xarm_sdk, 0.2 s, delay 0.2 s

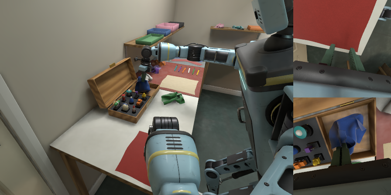R 681 -305 904, 9 1 -100, 0 -100 -1, 2. L 364 272 862, 0 0 -100, -100 0 0, 38. Base. Camera 306 574 1374, 31 -78 -55, -92 -38 3
right.set_servo_cartesian([681.3, -305.3, 904.1, -179.3, -5.2, -0.3])
right.set_gripper_position(17)
left.set_servo_cartesian([364.4, 272.3, 861.7, -179.9, 0.1, -89.9])
left.set_gripper_position(292)
base.move(0.0, 0.0, 0.0)

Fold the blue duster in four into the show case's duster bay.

right.set_servo_cartesian([680.8, -311.0, 924.3, -179.3, -5.2, -0.2])
right.set_gripper_position(0)
left.set_servo_cartesian([364.3, 272.3, 861.7, -179.9, 0.1, -90.0])
